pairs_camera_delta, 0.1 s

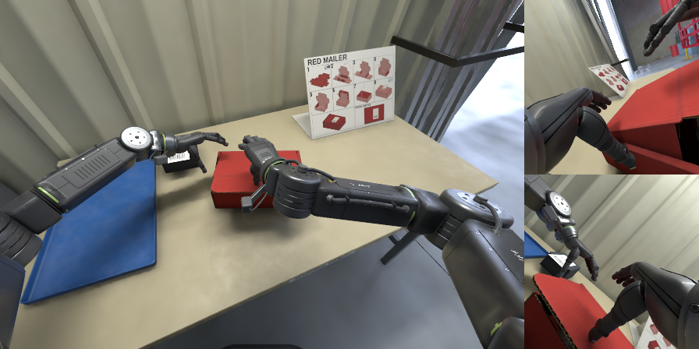R -31 -26 528, -23 19 95, -35 -93 10, 81, tips 12 -10 103, 17 89 104, 4 89 105, -11 90 102, -24 88 85. L -140 -53 637, 58 53 62, -59 80 -14, 81, tips 13 11 103, 18 -89 104, 4 -89 105, -11 -90 103, -23 -85 87. Base. Head 0 47. Camera 1336, 0 -68 -73

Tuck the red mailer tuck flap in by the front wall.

R: position x=-10 y=+21 z=+10 rotation rx=-0.9 ry=+0.2 rz=-0.2 thumb thumb_x=+1 thumb_y=-1 thumb_z=+0 index index_x=+0 index_y=+0 index_z=+0 middle middle_x=+0 middle_y=+0 middle_z=+0 ring ring_x=+0 ring_y=+0 ring_z=+0 | L: position x=-8 y=-11 z=+11 rotation rx=-0.1 ry=-2.9 rz=+2.7 thumb thumb_x=+0 thumb_y=+0 thumb_z=+0 index index_x=+0 index_y=+0 index_z=+1 middle middle_x=+0 middle_y=+1 middle_z=+0 ring ring_x=+0 ring_y=+0 ring_z=+0 little little_x=-1 little_y=-3 little_z=-2 | base forward=+0 left=+0 turn_left=+0.0 | head pan=-0.1 tilt=+0.0
